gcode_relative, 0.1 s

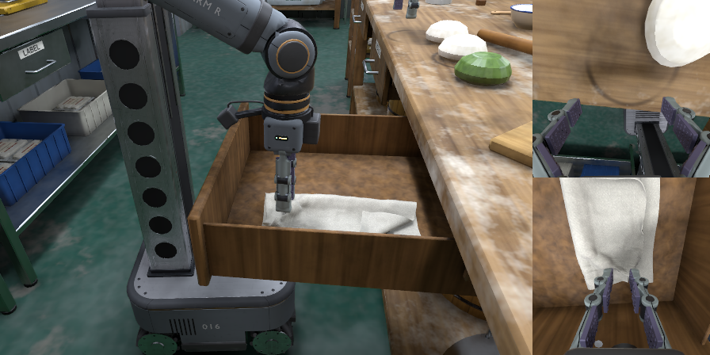R 191 -380 707, -1 -1 -100, -22 -98 1, 24. L 532 216 855, 0 0 -100, 0 -100 0, 106. Camera 164 -908 1079, 0 84 -54, 100 -1 -3

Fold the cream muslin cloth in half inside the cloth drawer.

T1 G91 G1 X0.3 Y-0.4 Z1.7 A-0.1 B-0.5 C-3.7 S23.8
